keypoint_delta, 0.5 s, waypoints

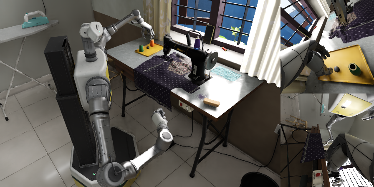R 98 890 974, 48 29 83, -70 -44 56, 0, tips 22 48 87, 19 52 135, 6 47 80, -11 44 71. L 29 739 1830, 2 100 -1, -94 2 34, 42, tips 14 -22 134, 26 -80 136, 7 -80 136, -11 -43 71. Base. Camera 1607, -3 60 80, 100 5 0

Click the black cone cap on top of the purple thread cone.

R500500500500500499500500499t500501500i499501500m500500500r500500500 L499506506494500504503501502t500500500i500500500m500500500r500500500 B500500500
